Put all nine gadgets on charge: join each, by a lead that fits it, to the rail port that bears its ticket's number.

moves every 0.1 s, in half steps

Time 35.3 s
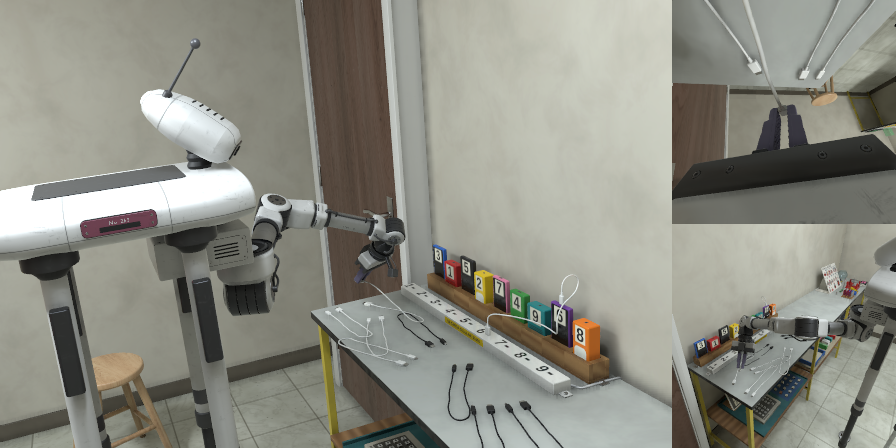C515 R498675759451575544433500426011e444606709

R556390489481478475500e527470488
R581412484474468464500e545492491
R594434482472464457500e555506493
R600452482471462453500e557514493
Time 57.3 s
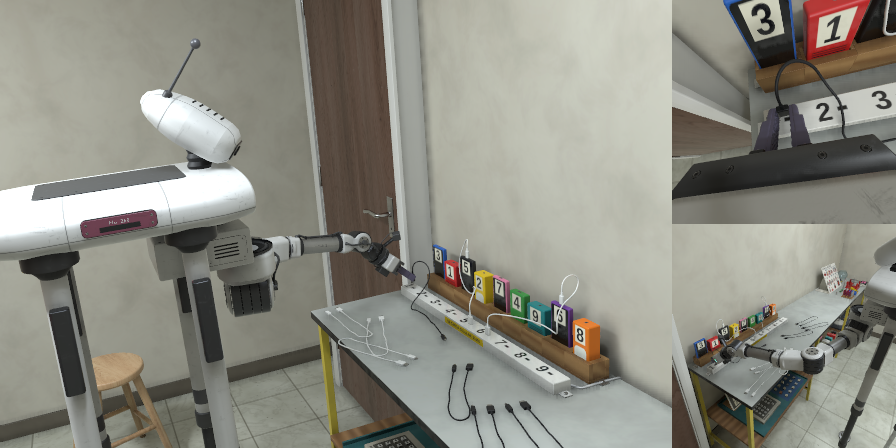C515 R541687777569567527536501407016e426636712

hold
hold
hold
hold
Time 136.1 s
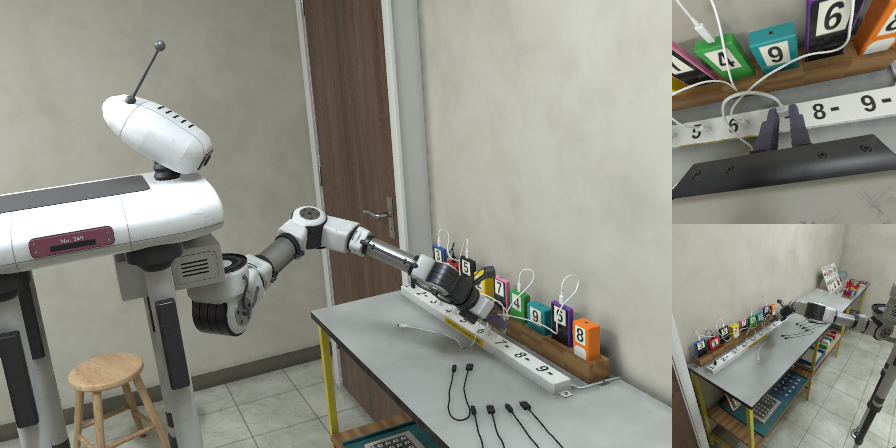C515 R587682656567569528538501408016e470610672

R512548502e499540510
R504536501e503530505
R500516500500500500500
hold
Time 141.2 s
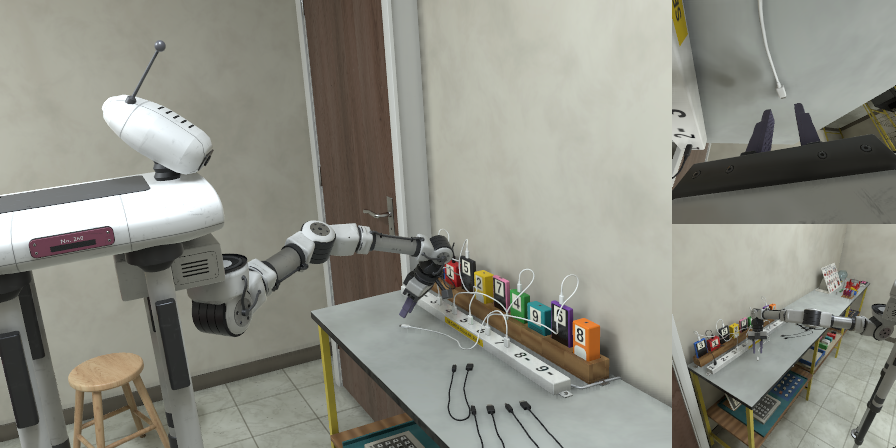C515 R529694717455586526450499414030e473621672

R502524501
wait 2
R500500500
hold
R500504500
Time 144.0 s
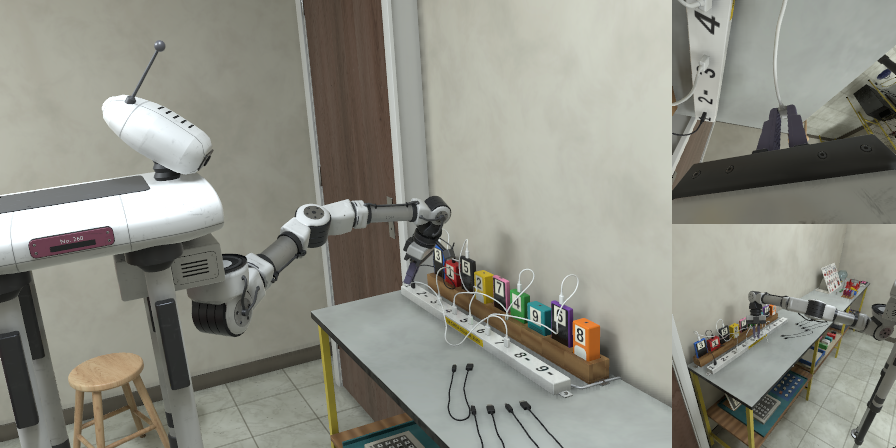C515 R533668716462591520454500411011e472608670

R583428483477468448500
R587448484481466443500
R590464483483464442500
R589472485486464439500e463494524
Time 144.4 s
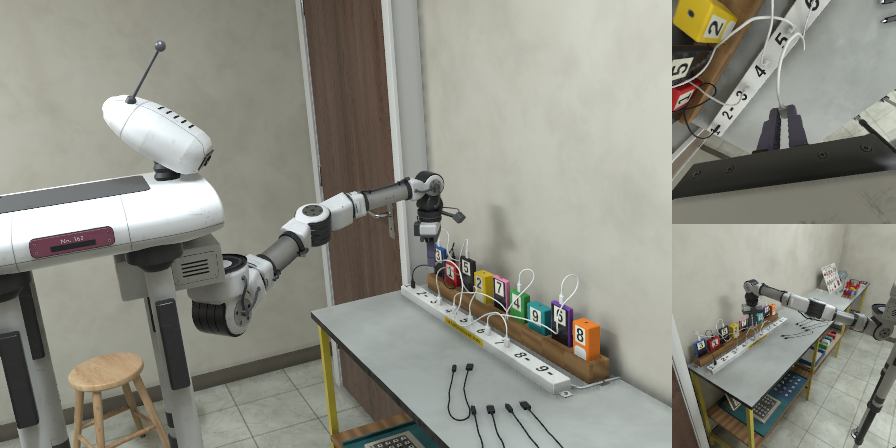C515 R552655712502600500480501402011e473608669

R589482485489466437500e450492532
R589484485493466437500
R591486485497466438500
R591488485501464437500
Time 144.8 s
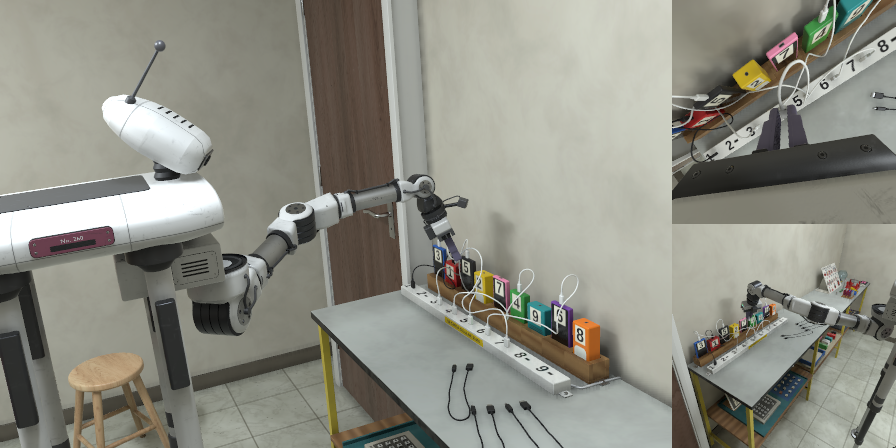C515 R570652709543590502504501400011e463607675

R591492485506464437500
R589494485508466437500e466498514
R583500485510470442500
R576504487512474449500
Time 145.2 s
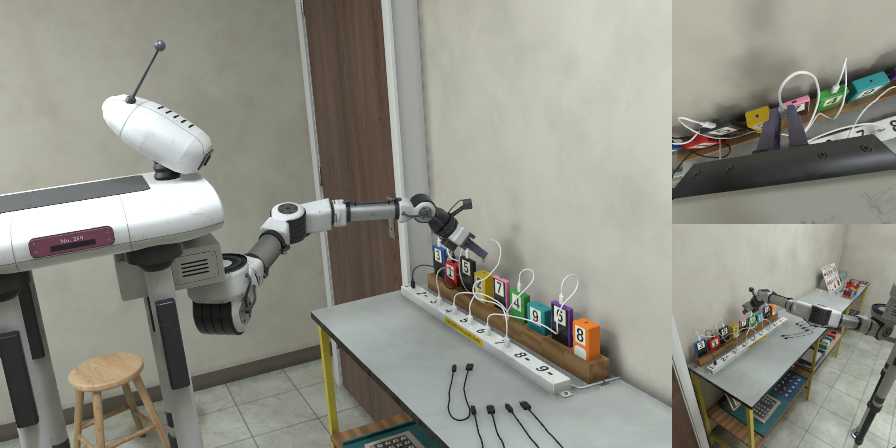C515 R586650708570569518525500403011e457607678

R563522487512480462500
R549544491509486473500
R532552493505494485500
R515544499502498494500
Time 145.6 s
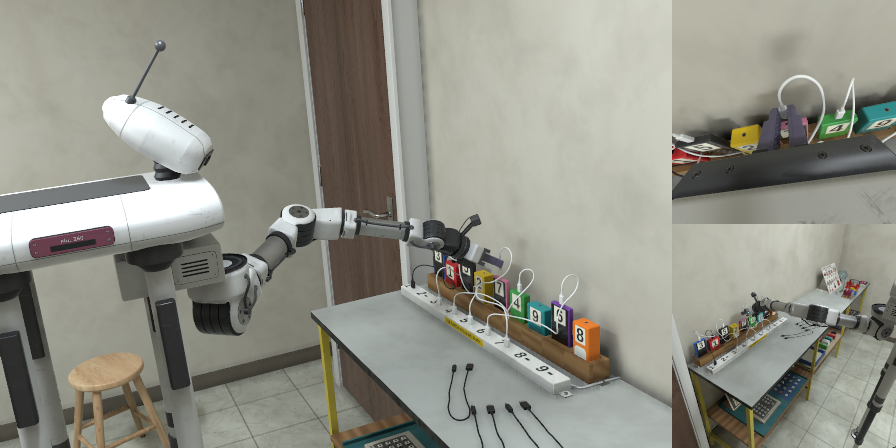C515 R597658706580551530536500407011e462609676

R504522499
R500508500
R500502500
hold
hold
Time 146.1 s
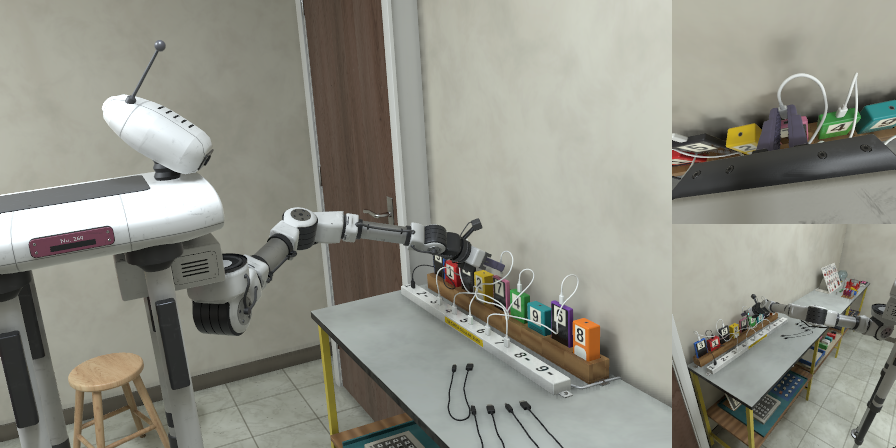C515 R597660706580551531536500407011e463611676

R497506501
R497512501
R497516501e502504501
R499514502500498500500e503502499
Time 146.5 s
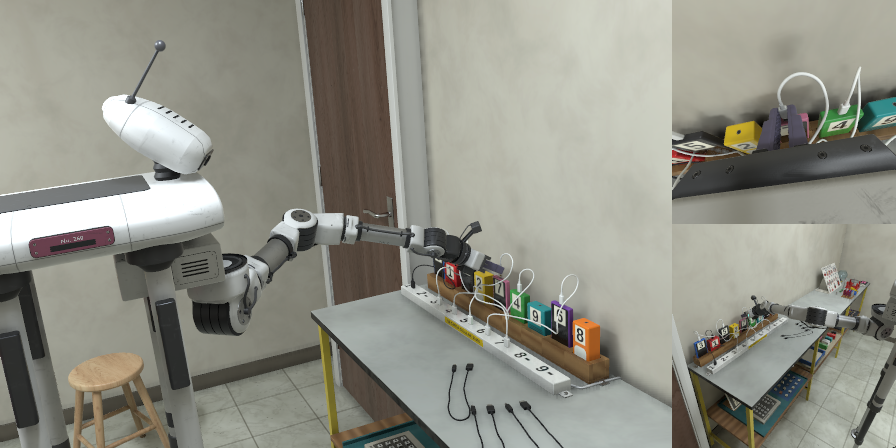C515 R597662706580551531536500407011e463612676

R500512500
R500514500
R500520500
R500528500
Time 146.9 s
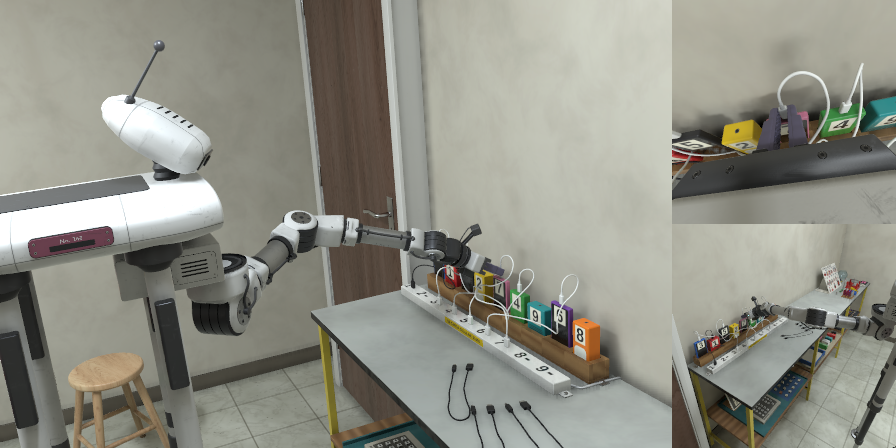C515 R597664706581550532536500407011e463613676

R500536500
R498542499
R498542499498500506500
R500532500
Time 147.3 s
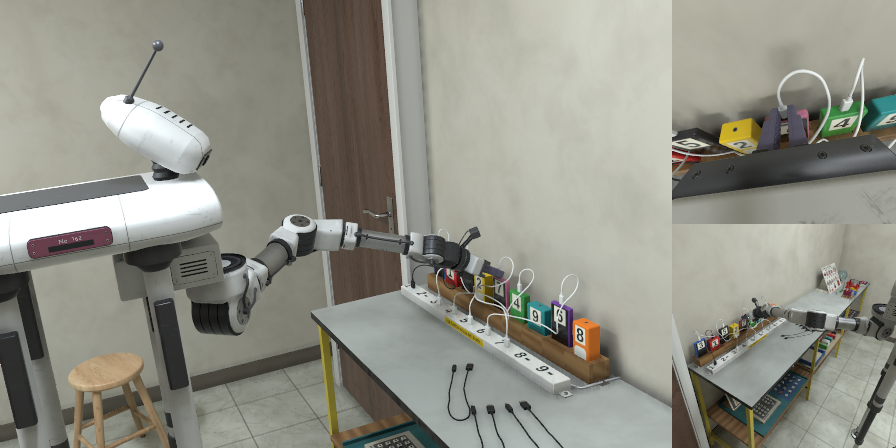C515 R597665706581549532536500407011e463616677

R500518500
R500502500
R500500500e509478492
Re506484494
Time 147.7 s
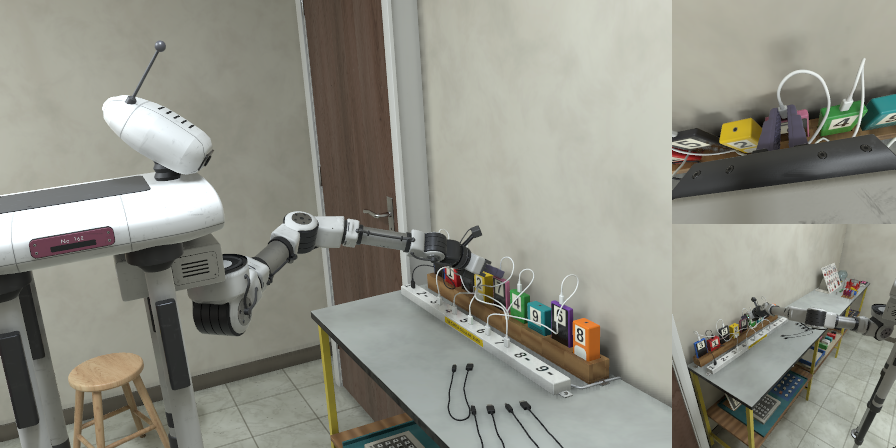C515 R597665706580551531536500407011e463614677

hold
hold
R500498500500500500514
hold
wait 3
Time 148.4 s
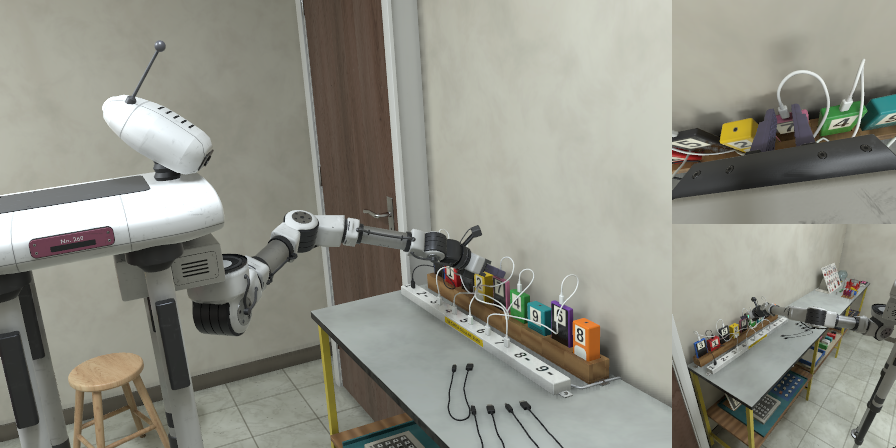C515 R597665706580551531536500407025e463613676

hold
R498500499
R485492495
R468480488500500500505
R438460476499502504500
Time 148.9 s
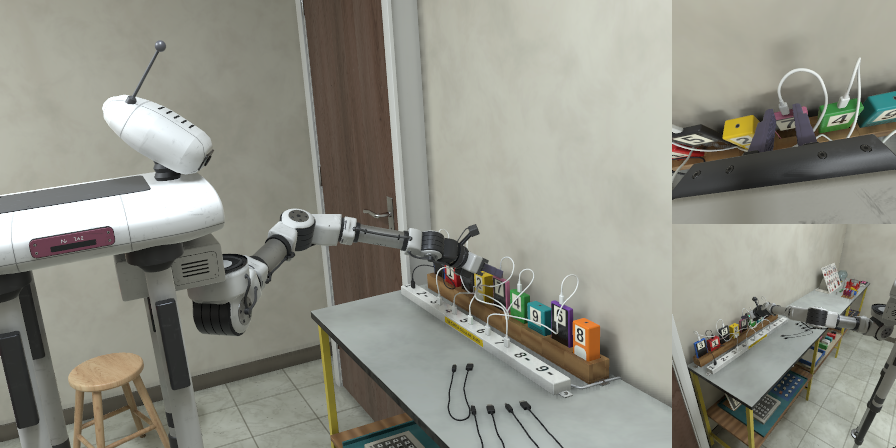C515 R595664706580551531536500407025e460611677

R419450463495502509507
R423460460493504523500e440444504
R443480456488510538500e472476501
R459498451482514549500e503498499
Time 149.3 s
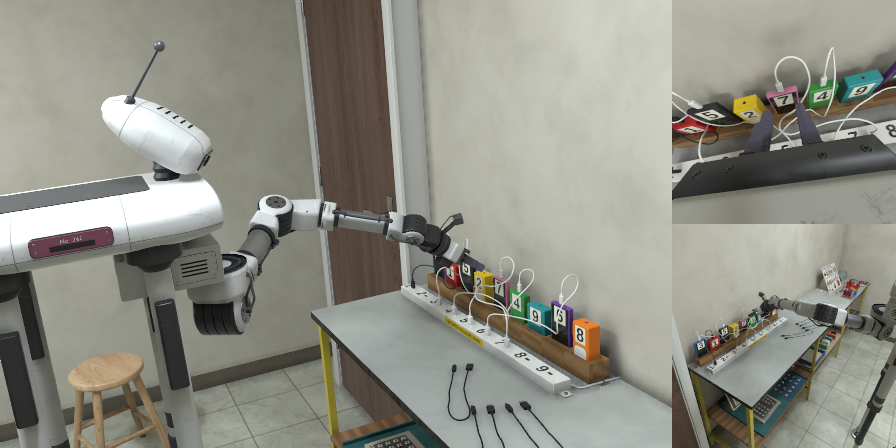C515 R579655698572564527534501406032e449602679

R469508448481516557500e535504490
R474514445482518563500e566504477
R478518445482518568500e591506464
R482522446484520568500e608508451
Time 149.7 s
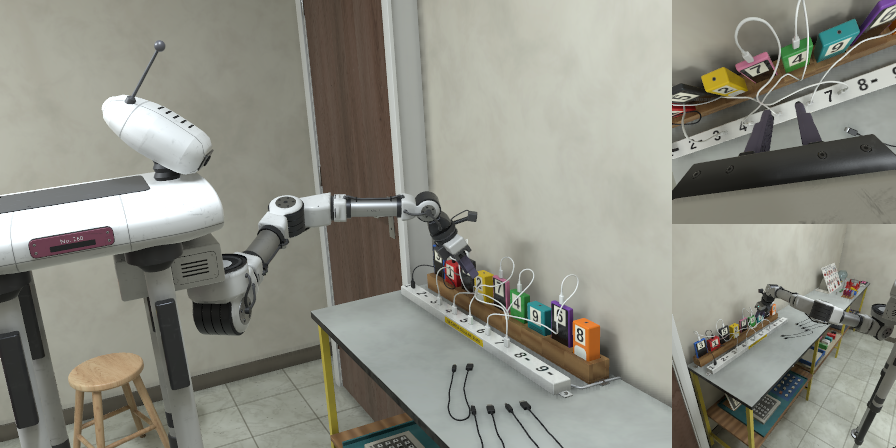C515 R573657688542590511523501403032e459603675

R484522446489524568500
R483522448491528566500
R484522446497536562500
R483524448500542557500
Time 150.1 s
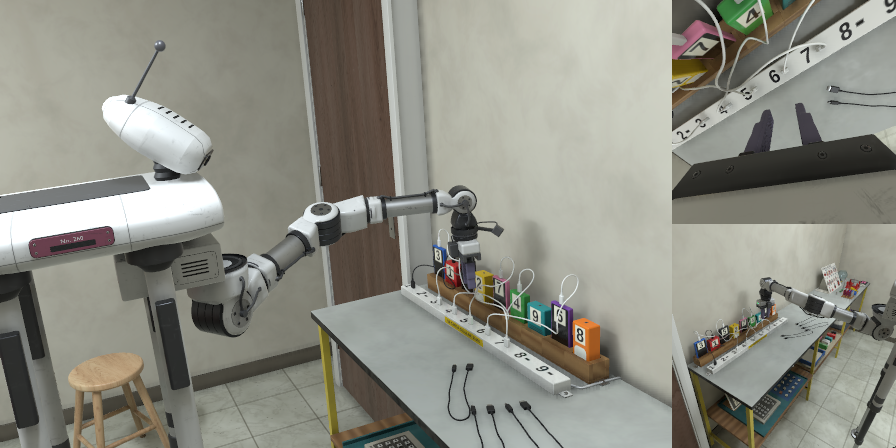C515 R570661678499600500503500400032e482607662

R484522451505550550500
R484522453509554545500
R485520455512560535500e543506453
R488518458514564530500e518492470
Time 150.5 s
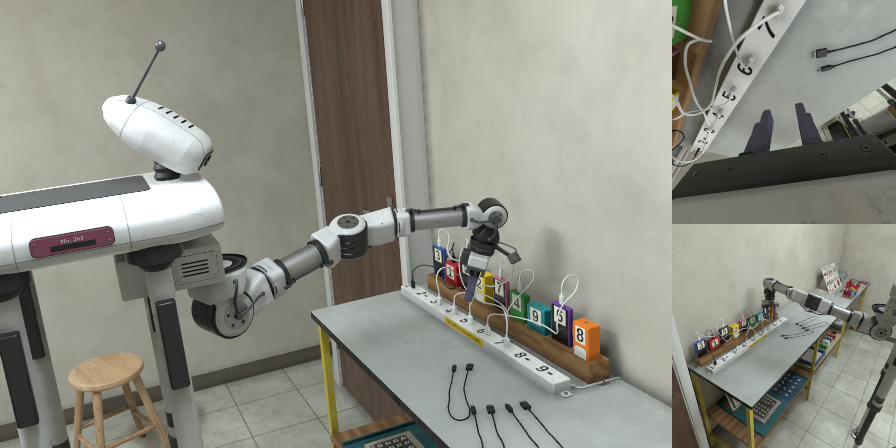C515 R567666668470595511466500406032e496611649

R489514463513566523500e502482488
R490516461512568516500e490478505
R490516465511568512500e479472514
R492516466510570508500e475468517
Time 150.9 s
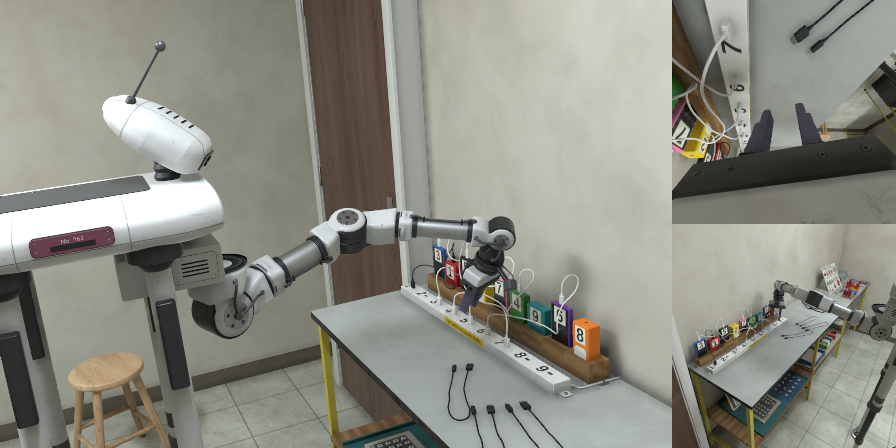C515 R565669660469589534427500432032e494607649

R494514467509570505500e473466519
R492516466507570504500
R493518468508570502500
R492522468508570502500e469492532
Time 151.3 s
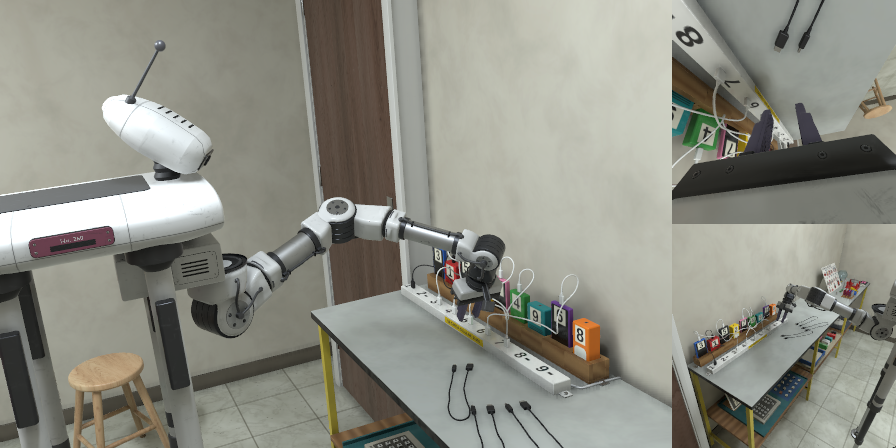C515 R564672654487585551403500475032e489601653

R492528468508570501500e468510540
R492538468508568501500e468530546
R493556470509564499500
R496574473507554498500
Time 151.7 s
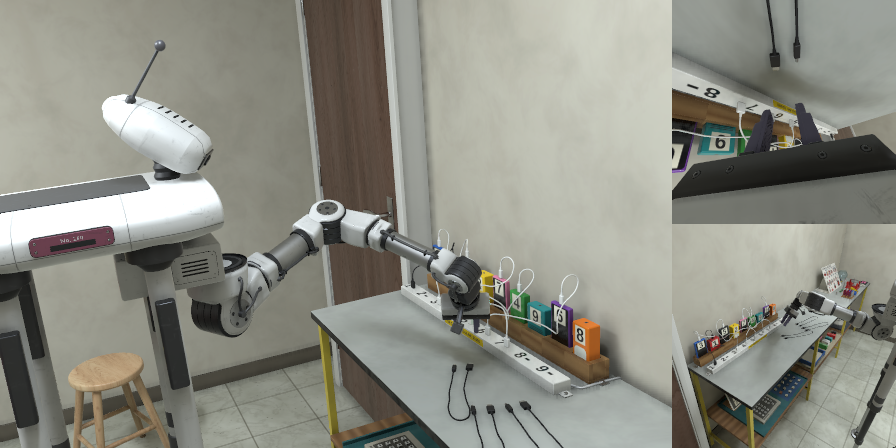C515 R562680647513582556403500523032e483605661

R497582484503532499500
R497578495
R500558500
R502536501500500500500
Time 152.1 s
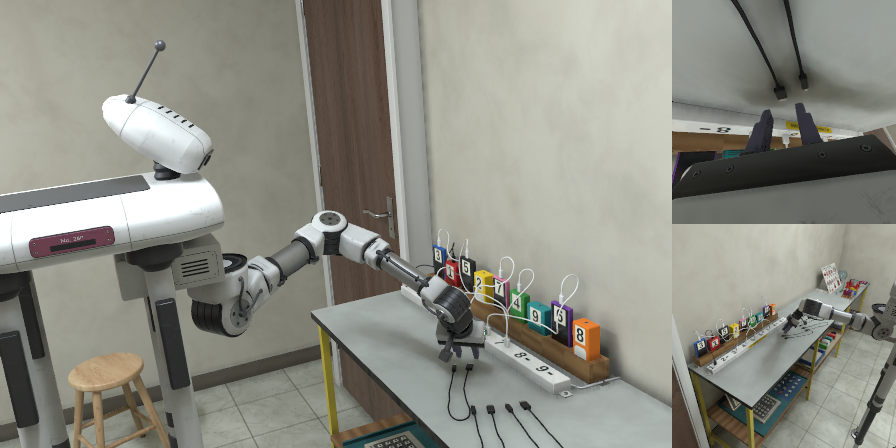C515 R561695645521581555407500536032e483613663

R500514500
hold
hold
hold
R501510503500498500500
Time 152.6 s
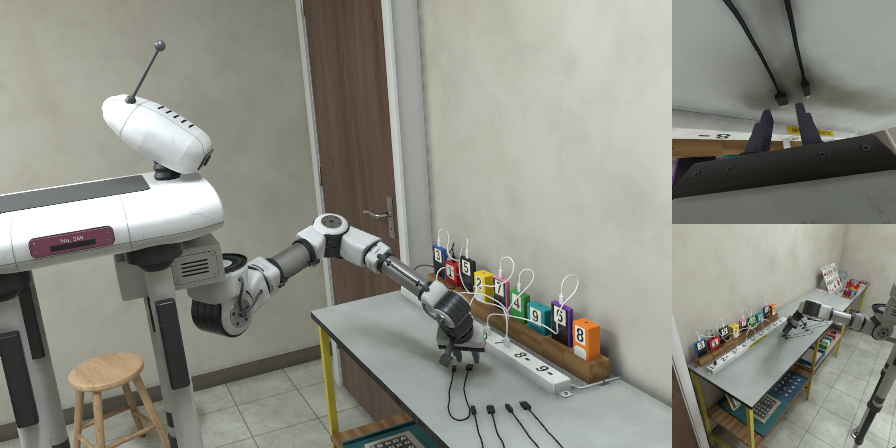C515 R562697645521581555407500537032e483614663

R500522506
R500532506500498500500e508512496
R501528503500498500468
R502516501
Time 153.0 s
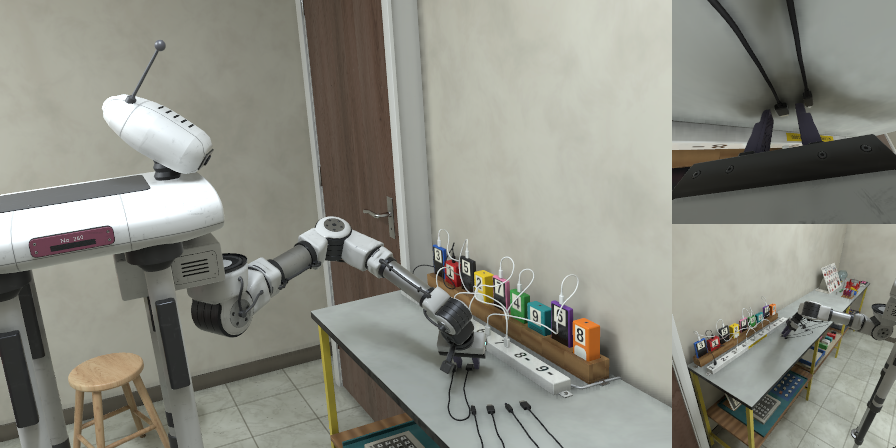C515 R562702646521581555406500535032e485616663

R500506500
hold
R500504500
hold
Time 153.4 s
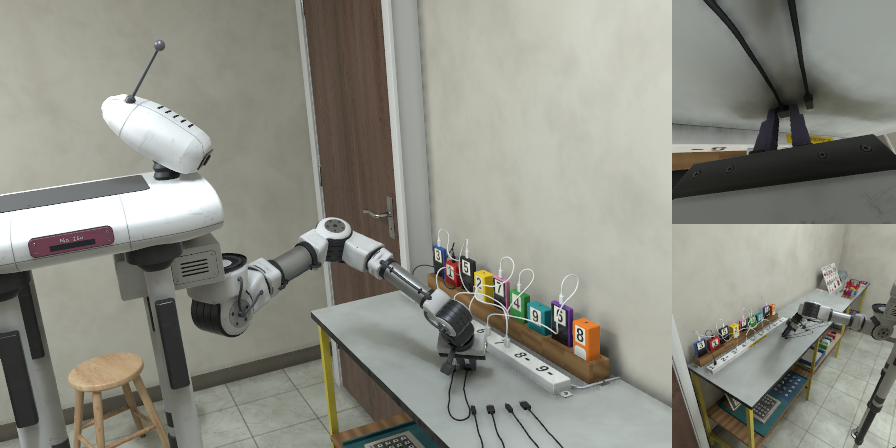C515 R561702646520581555406500535016e485616663

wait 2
R502500501
R502484501
R499464504498500499500
R489434522491492503500
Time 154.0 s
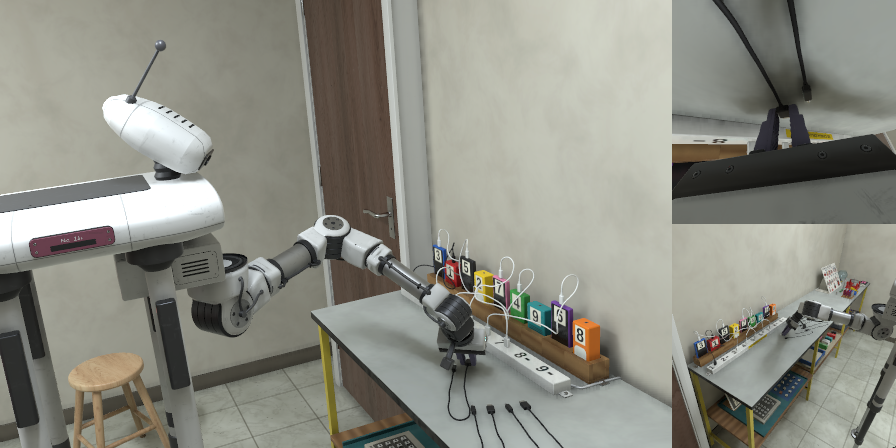C515 R561698647520581554406500535016e484615663

R473420546479482506500
R456430576465472510500e423468549
R443454597455464510500e410490557
R438472608447460508500e405512560
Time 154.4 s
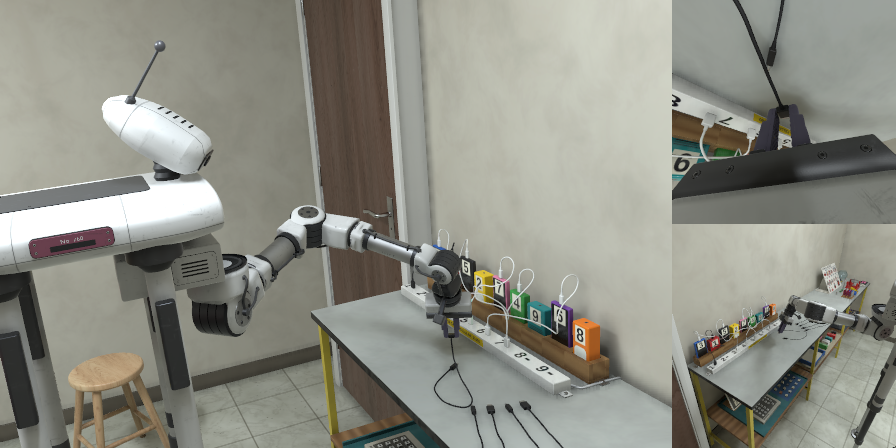C515 R552685662506594535401501515016e470609672

R437482610446458505500e409528554
R435486609447458502500e409536548
R435488609446458497500e416540540
R437490610447458493500e420546533
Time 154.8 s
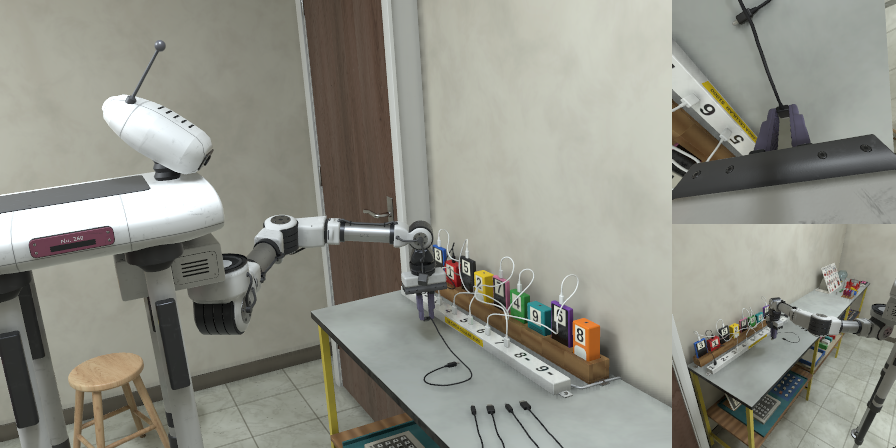C515 R539682684501600498401501485016e451616682

R437492610447458489500e428552527
R438492608448460485500e434552521
R437492610451460482500
R438492608452460478500
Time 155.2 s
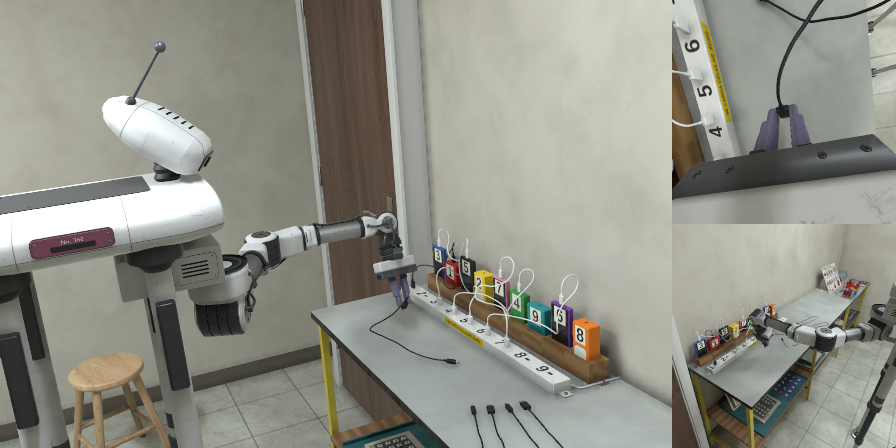C515 R528680703514594468408501461016e437626686

R438492608453458476500e462552507
R440492609454458473500e471548499
R446492607459456470500e485542499
R477494596471450474500
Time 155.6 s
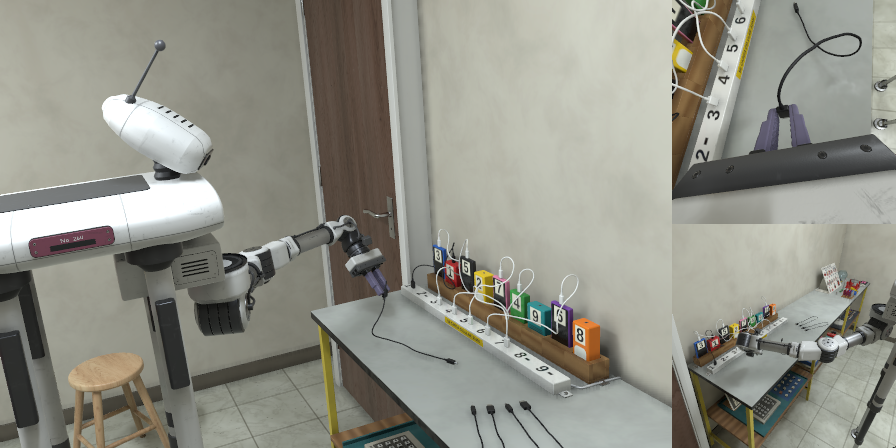C515 R515678727547572449427500432016e431636687

R516496581481442479500
R552492565492436487500
R569494558496432492500e472510501
R579492553497432495500e479500501
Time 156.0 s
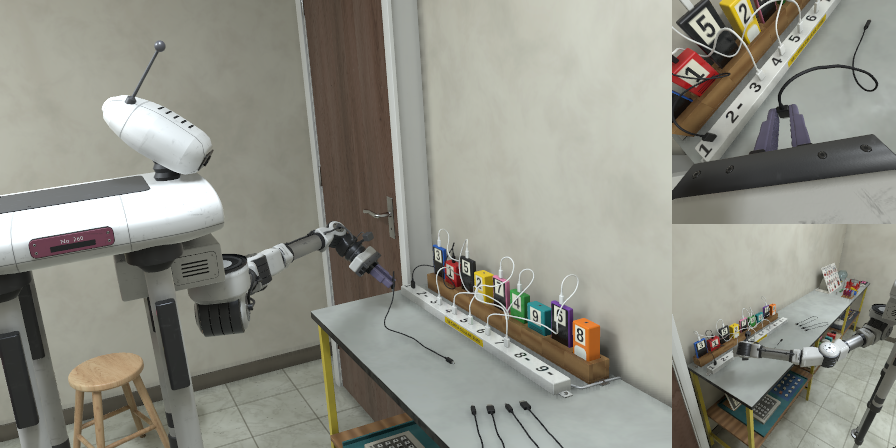C515 R525677741571564471463500407016e428641686

R579494553498432493500
R582494552500432494500
R582494552502432494500
R581498549504432495500e522464503
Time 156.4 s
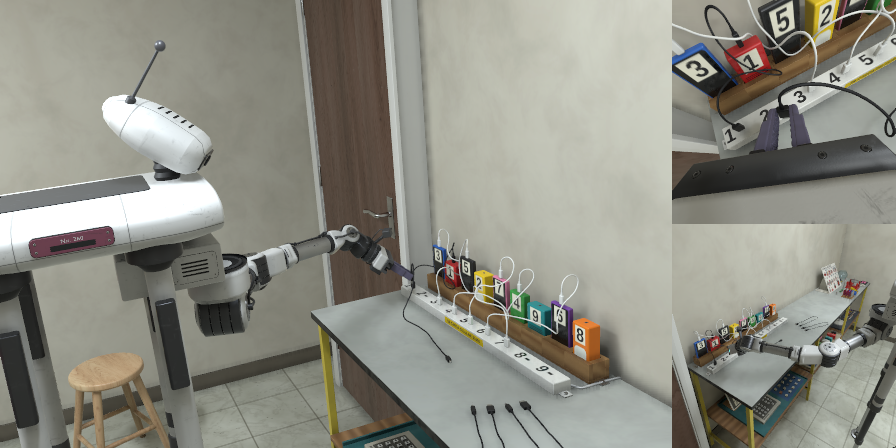C515 R540676752579561507509499400016e428640687

R574508545504436495500
R553534530504456495500
R531556514503476497500
R511558504
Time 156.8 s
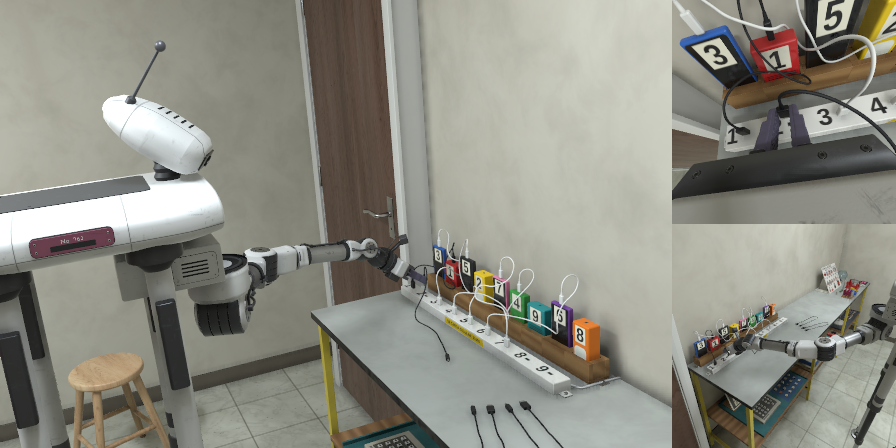C515 R549684758576559529536500407016e434637686

R505536497
R501518498
hold
hold
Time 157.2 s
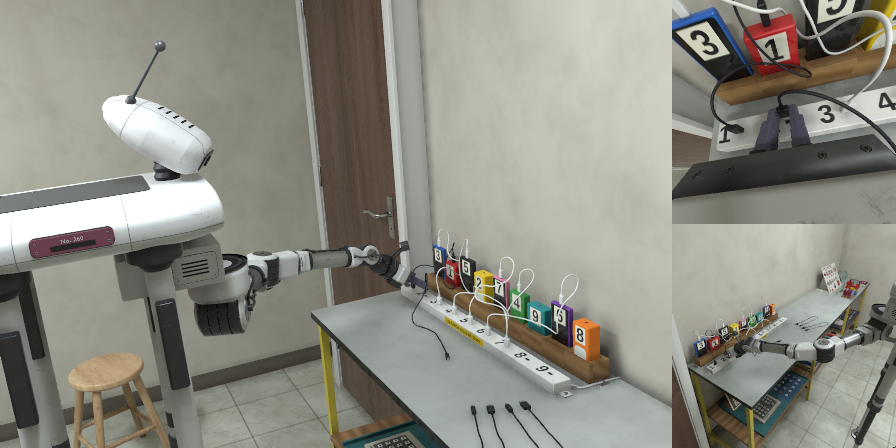C515 R550688757575559529536500407016e435640686

hold
R499504496
R496510492501500498500
R496512494
R499510497
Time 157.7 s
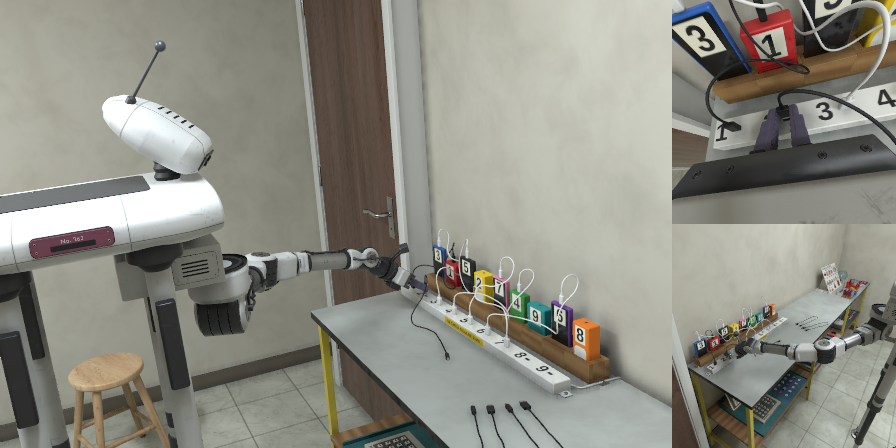C515 R549689757576558529536501407016e433640686

R503512499e504500499
R503516499
R500518500
R500524500
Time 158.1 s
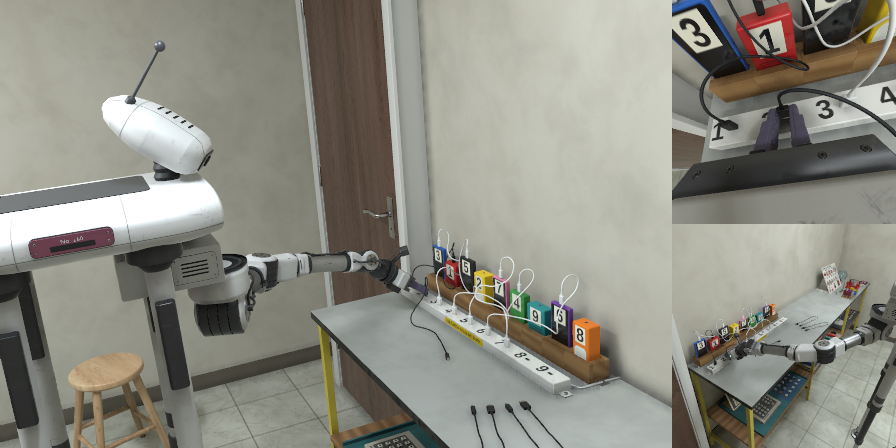C515 R549691756576558529536500407016e434641686

R500532500
R500536500
R500536500
R501526498
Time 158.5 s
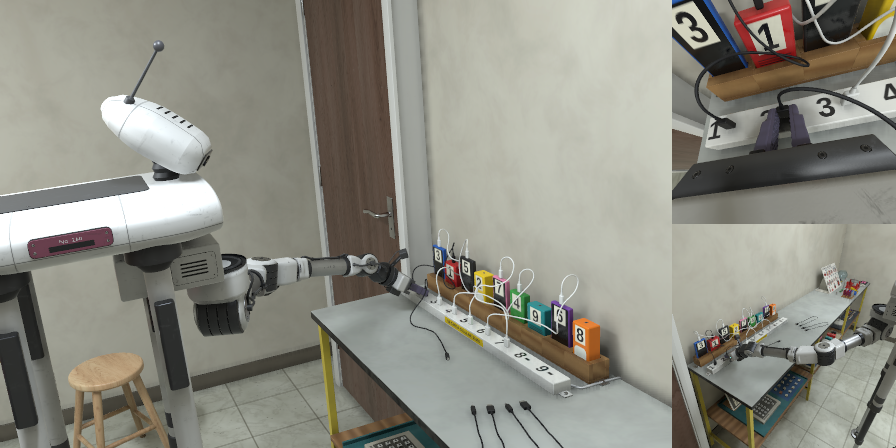C515 R549693756577556530536500407016e434643686

R501514498
R501500498
R500496500
hold
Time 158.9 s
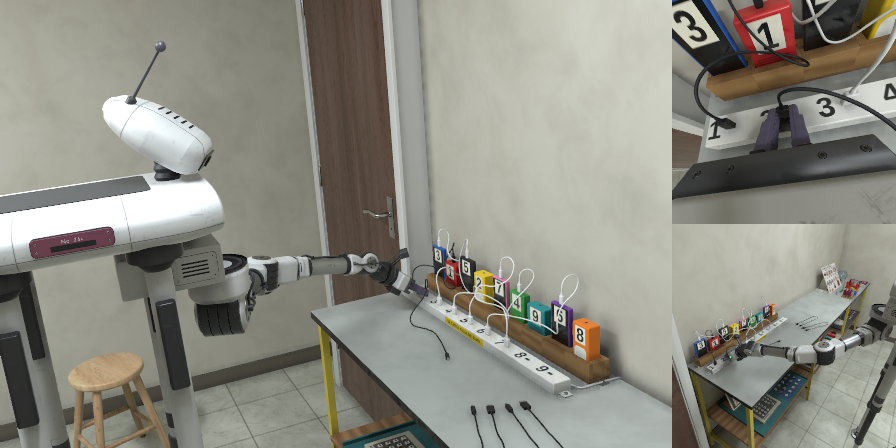C515 R549693756576558529536500407016e434642686

hold
R500496500500500500514
hold
hold
hold
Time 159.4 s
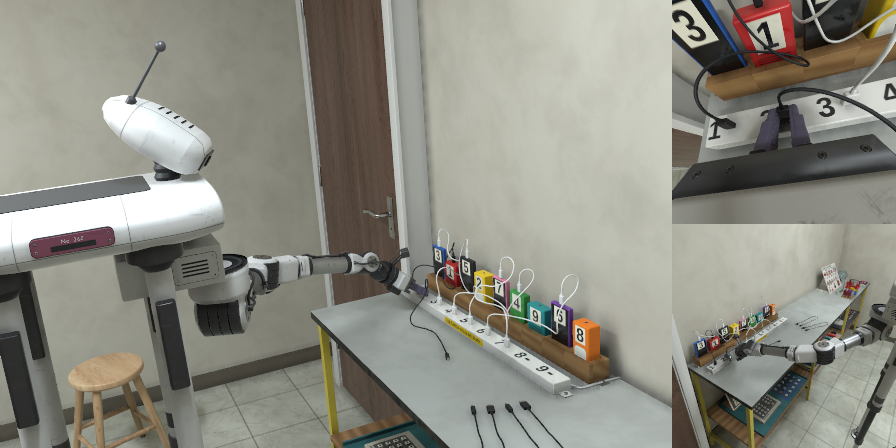C515 R549693757576558529536500407020e434642686

hold
hold
R498500499
R487490494
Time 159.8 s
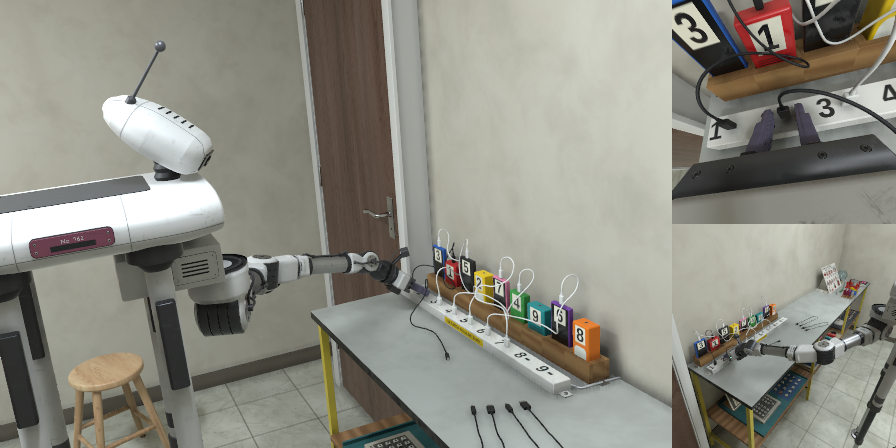C515 R549692756576558529536500407030e434642686

R470476488
R445454476499500502500e430442509
R428438462496498507500
R437440435487496527500
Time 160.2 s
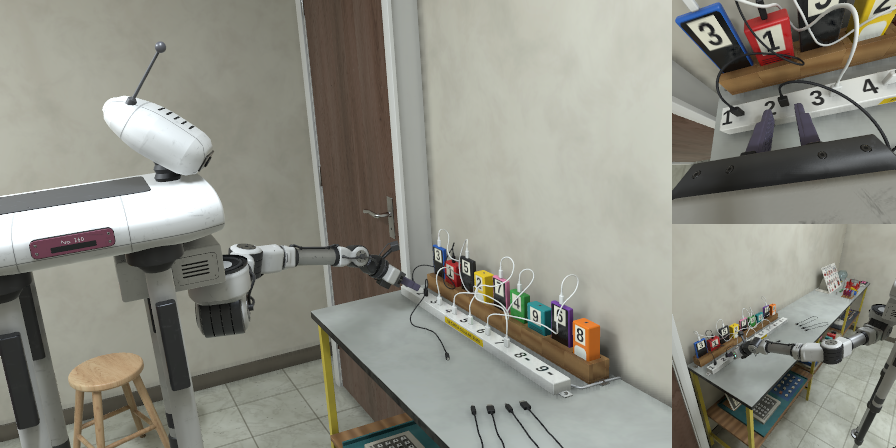C515 R539684752575560529537500407030e422631687

R458456415480494548500e504358487
R484472407474492561500e559374481
R500486410471492564500e592408477
R512494411469492563500e612450478
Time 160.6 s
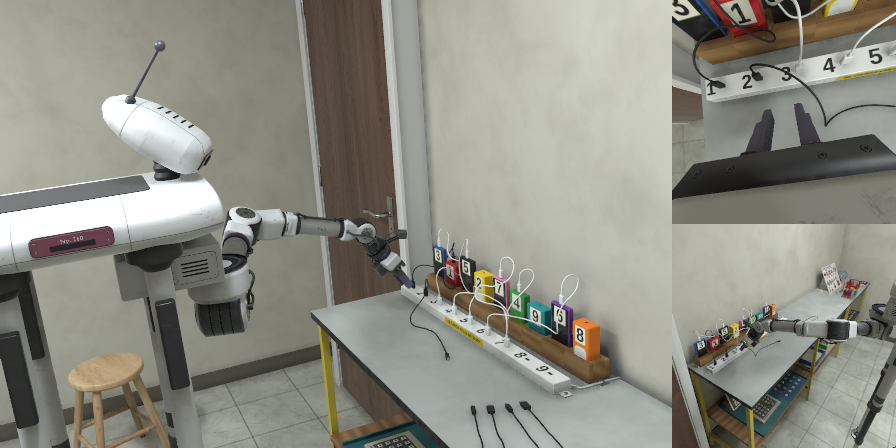C515 R534678735546586521541500409030e429607684

R516496411469490563500e628474474
R520498406467486563500
R521496402468480561500
R524496394465474556500
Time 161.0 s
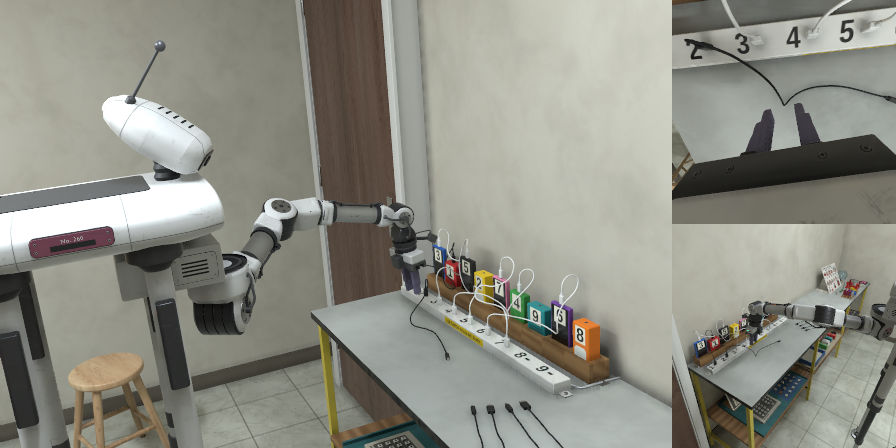C515 R537677717505600503550500414030e454605678

R526496388464466552497e628538449
R527498385465456543500e606540450
R528496383468450534500e574532461
R524498386474442523500e530518485
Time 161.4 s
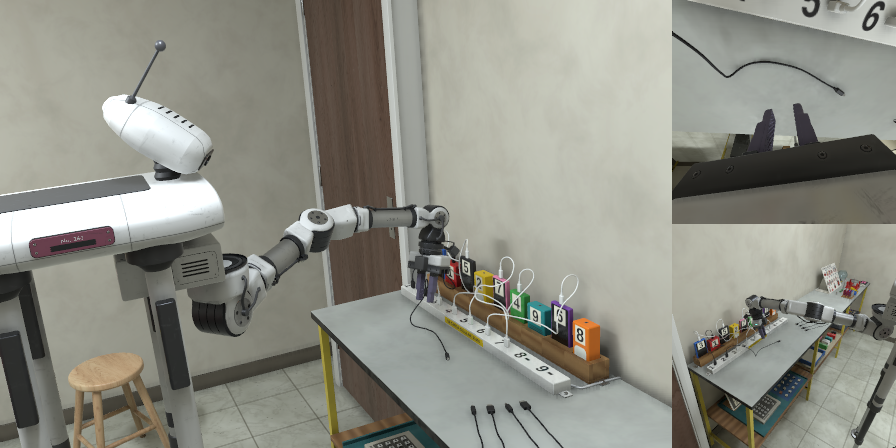C515 R542676695478595476573500432027e475612670

R525498390479436514500e496502505
R526504395482432509500e473494519
R527512397483434507500e460506527
R524538407484440503500
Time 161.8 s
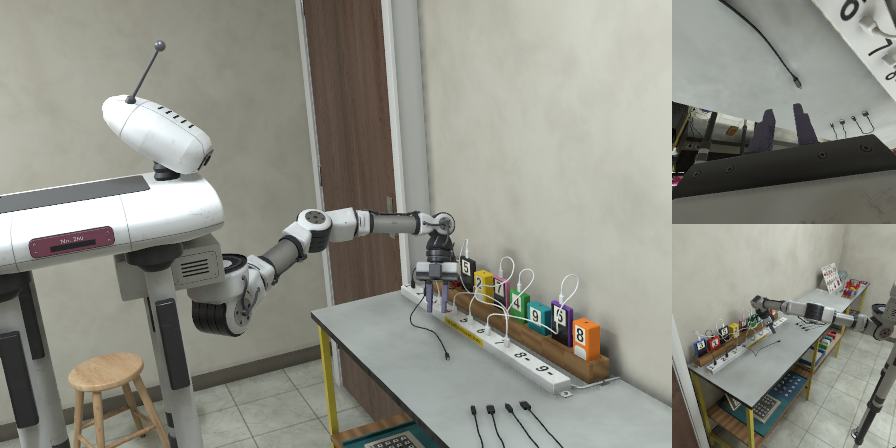C515 R548677673486589456596501470027e471612672

R521564423487448500500
R513580454492466499500
R506580481e493538508
R501562496e501530503
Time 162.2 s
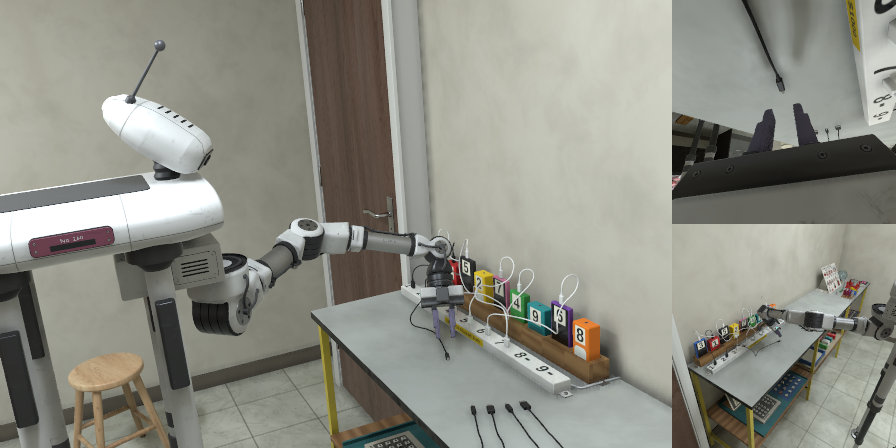C515 R550691663497586449600501495027e467619676

R500538500e502518501
R500518500e500508500
hold
hold
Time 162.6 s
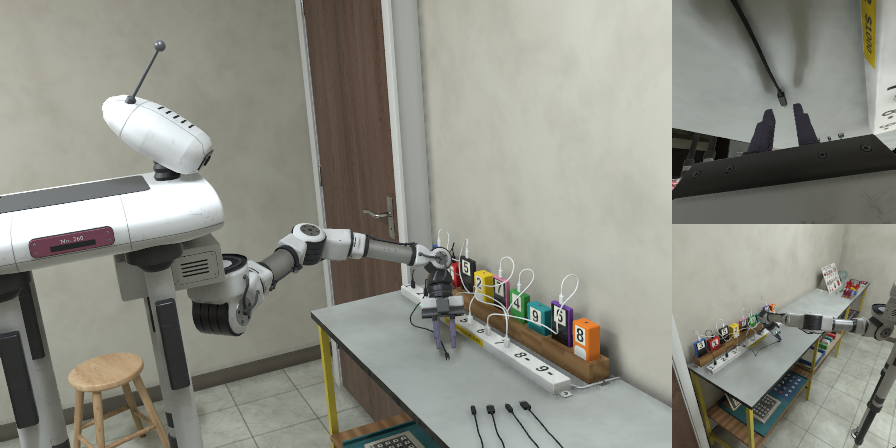C515 R550697663497586449600500495027e467622676

hold
R501510503
R501520503500498500500
R500530500
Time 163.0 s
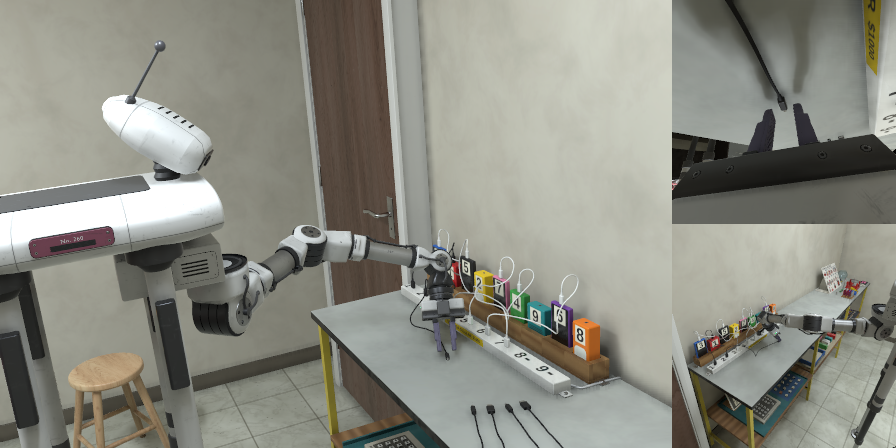C515 R551699663498586449600500496027e468623676

R500530500500500500473
R500522500
hold
hold
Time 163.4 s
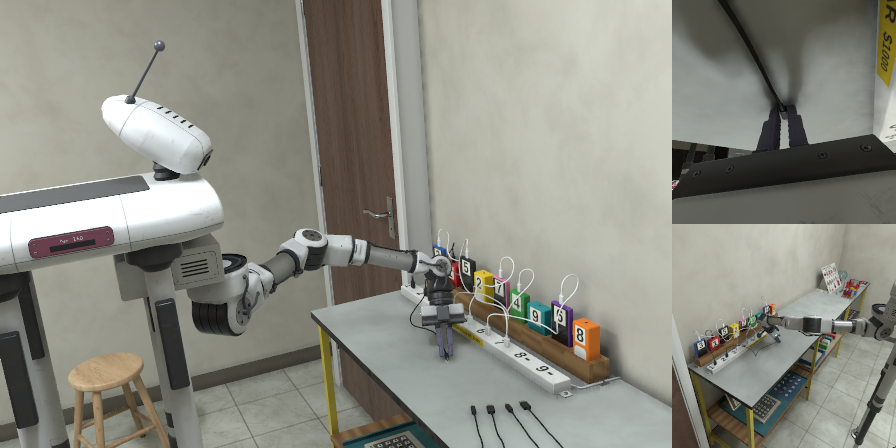C515 R550702663497586449600500495010e468625676

hold
hold
R502500501
R503486499
R501464498
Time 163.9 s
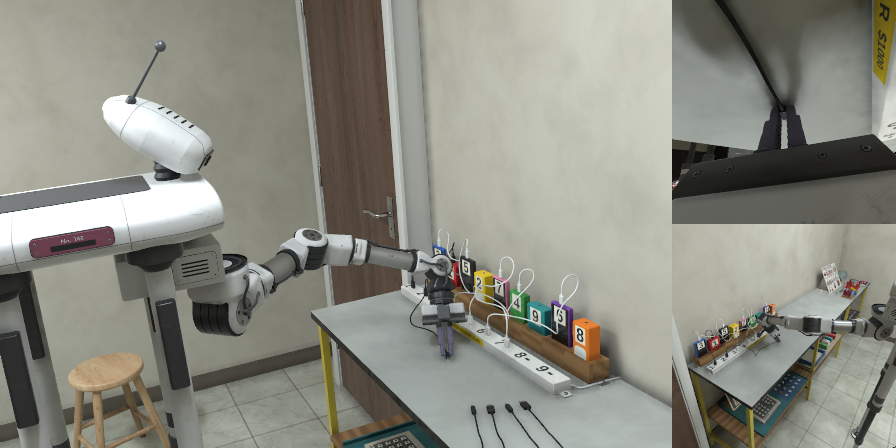C515 R551701663497586449600500495009e468625676

R500426500e492454499
R499394502e490438497
R504376506504502499500e490446497
R508376513509508499500
